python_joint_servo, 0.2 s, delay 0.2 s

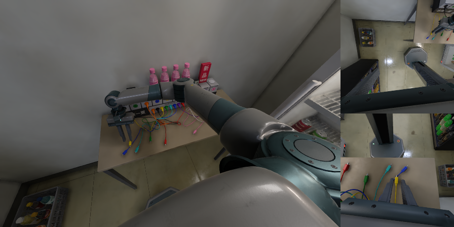R joints 72 11 -89 83 92 -85 -92, 530 50 61, -31 10 -95, 30 95 0, 27. L joints -3 122 21 105 -50 100 -154, 405 477 505, -12 -4 -99, 3 -100 3, 128. Torso joints 812. Base. Head -27 50. Camera 124 -32 683, 58 -29 -76, -45 -89 0
right.servo_j([1.257, 0.185, -1.558, 1.441, 1.598, -1.490, -1.600])
right.gripper.move(0.027)
left.servo_j([-0.059, 2.135, 0.360, 1.838, -0.871, 1.752, -2.687])
left.gripper.move(0.128)
torso.move(0.812)
base.move(0.000, 0.000, 0.000)
head.move(-0.465, 0.867)

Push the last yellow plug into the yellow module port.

right.servo_j([1.205, 0.159, -1.562, 1.325, 1.623, -1.504, -1.764])
